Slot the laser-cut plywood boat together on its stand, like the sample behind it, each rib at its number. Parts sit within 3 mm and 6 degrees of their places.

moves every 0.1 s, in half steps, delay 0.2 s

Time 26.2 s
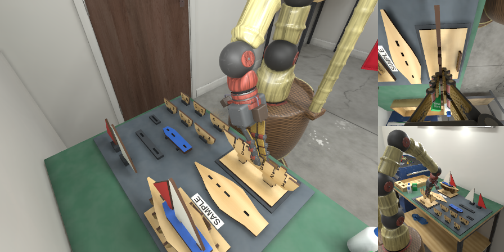C544 R546615336527590466579499561005e577491428

hold
hold
R501506502
R502512504
R500514504
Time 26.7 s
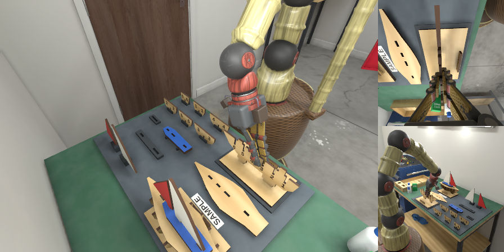C544 R546615336527590466579500561005e577492428

R502510504
hold
R501498502
R501496502
hold
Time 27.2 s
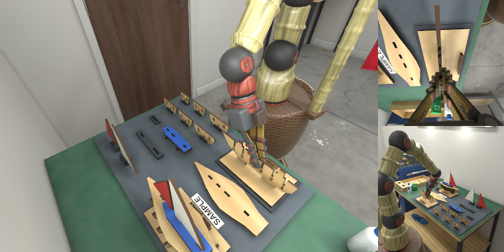C544 R546617336527590465579500561005e577492427

hold
R501496502500500500512
hold
hold
hold
hold
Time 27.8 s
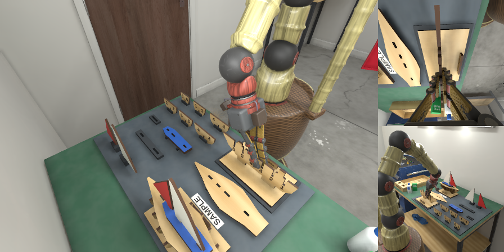C544 R546617336527590466579499561010e577492427

hold
hold
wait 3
R502476504
R499454507498502501540
R486436524498510501540
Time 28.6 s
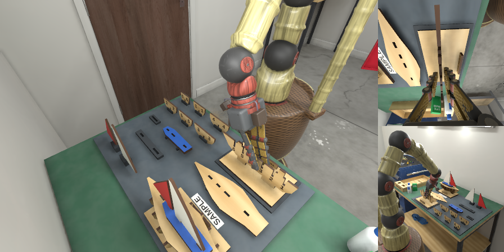C544 R546616336527590466579499561018e577492427

R475436546500522500540
R456454577502536499540
R445480602502548499540
R436496612503554501540
R434498613503556501535
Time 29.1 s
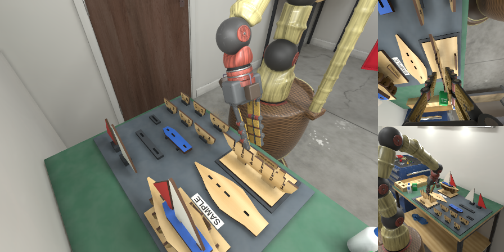C544 R538604350518590460591499540031e587488442

R434500613504554500500
R435500615504554500500
R433500615505556502500
R433498615505556502500
R435498615504556500500
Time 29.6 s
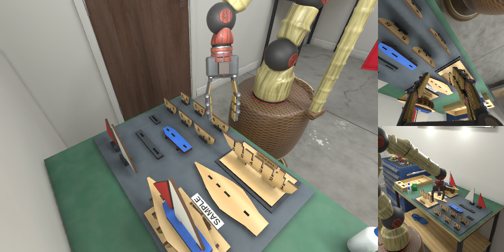C544 R519604382496590457599499487066e599487453

R433500615504556500500
R434500617504556500500
R434500617504556500500
R435502615504556500500
R438508611506552499500
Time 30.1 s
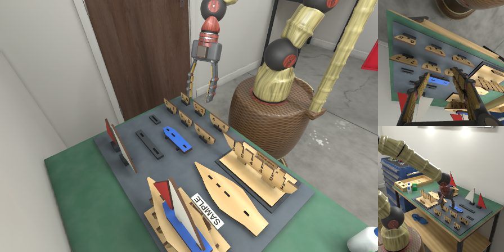C544 R503604411477591465582498442066e606487452

R450524593506544499500
R463540569504532498500
R480544539504520498500
R491534519
R498518505
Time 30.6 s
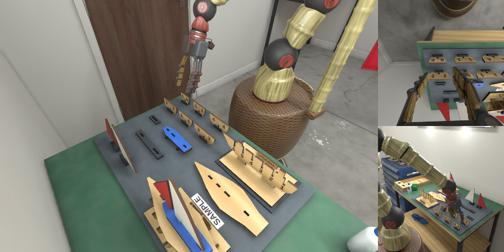C544 R493612429470592475561498421066e598487449

hold
hold
R503498501
hold
hold
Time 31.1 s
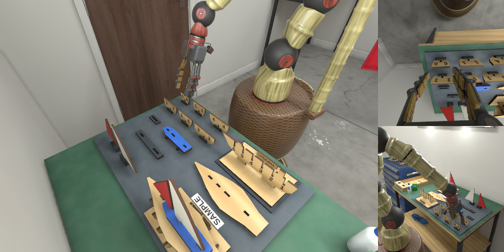C544 R492614429470592476561499421066e596488449

hold
R503500501
hold
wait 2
R501512502
R501526502
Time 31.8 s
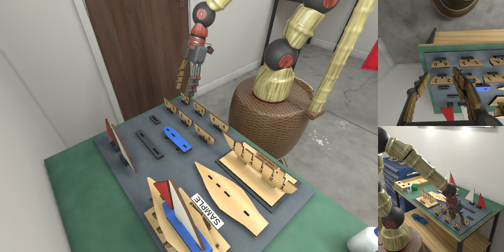C544 R493615429470592476561499421066e596488449

R503532501
R501522502499502503500
R503512501
hold
hold
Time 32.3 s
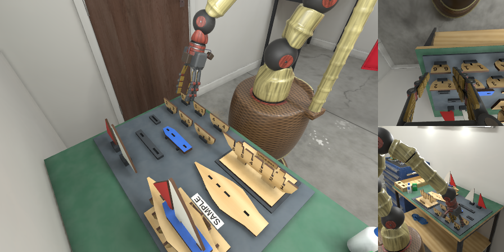C544 R493621429469592476560500420066e592489449

R501498502500500500478
hold
hold
hold
hold
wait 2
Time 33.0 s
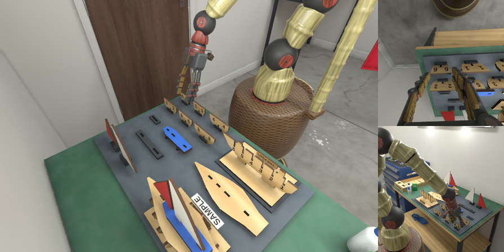C544 R493621429469592476560500420057e592489449

hold
hold
hold
hold
hold
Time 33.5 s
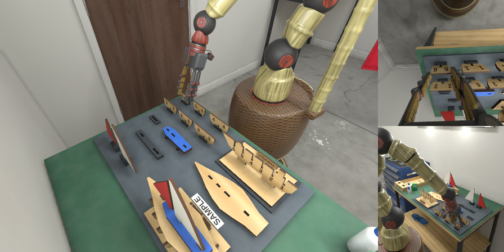C544 R493621429469592476560500420054e592489449

R503476501
R504450498500498500500
R508418488500490500500
R517402470500482500500
R531406442500466500500
R544424417499452498500
